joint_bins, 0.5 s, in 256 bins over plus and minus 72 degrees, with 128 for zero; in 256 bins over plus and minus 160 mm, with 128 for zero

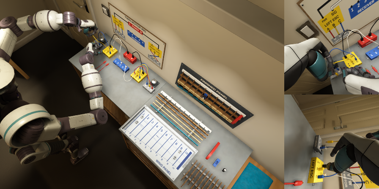R joints 62 9 -53 99 8 -51 -20, 784 200 97, 76 -2 -65, 25 93 26, 14, tips 21 34 154, 23 82 155, 9 54 93. L joints 101 55 -73 106 57 -75 51, 789 253 227, 0 0 -100, -100 0 0, 0, tips 24 -50 135, 28 -65 136, 9 -56 79. Torso joints 470. Base. Camera 286 -821 1421, 30 31 -90, 70 -71 -1

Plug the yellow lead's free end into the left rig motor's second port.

137 132 119 127 157 141 113 30 128 128 128 128 128 128 128 128 128 128 128 128 128 128 128 128 0 128 128 128 128 128 128 128 128 128 128 128 128 128
